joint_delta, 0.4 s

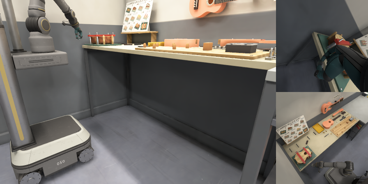R joints -38 7 1 119 -7 17 9, 401 287 858, 0 0 -100, 81 59 0, 9, tips 14 24 91, 15 52 92, 5 38 53. Torso joints 426. Base. Camera -129 -1201 877, 59 74 -32, 78 -62 -1

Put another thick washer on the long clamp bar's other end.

R492490492493508517492491t500505498i500494497m500500500 T542 B500500500
